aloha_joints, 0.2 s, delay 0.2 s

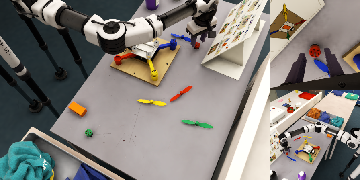R joints 8 88 -91 68 89 -89 93, 810 280 43, 0 0 -100, -55 -84 0, 39. Torso joints 538. Base. Camera 965 -440 896, -29 40 -87, 87 48 -7
[0.142, 1.543, -1.581, 1.194, 1.549, -1.549, 1.631, 0.35, 0.538, 0.000, 0.000, 0.000]

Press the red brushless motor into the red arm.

[0.141, 1.512, -1.593, 1.191, 1.523, -1.525, 1.630, 0.35, 0.538, 0.000, 0.000, 0.000]
